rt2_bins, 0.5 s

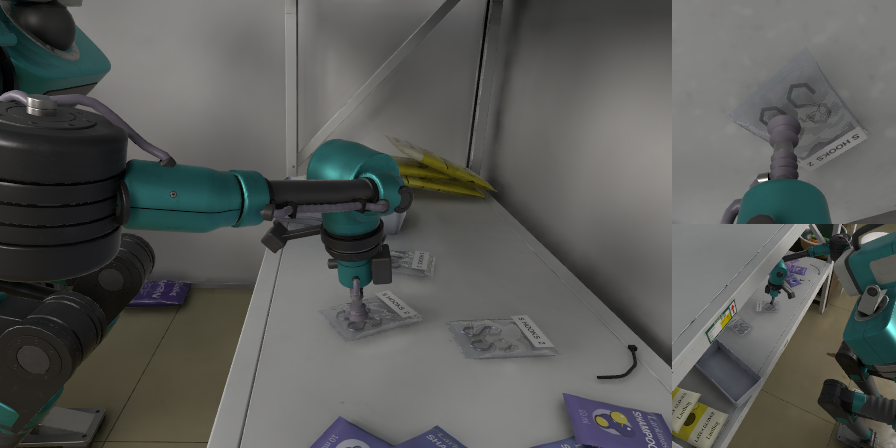R 593 -161 448, 11 14 -98, -1 99 14, 0. Camera 550 -666 759, 2 93 -36, 100 -1 3

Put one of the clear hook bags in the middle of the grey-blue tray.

0 128 128 122 128 128 128 255
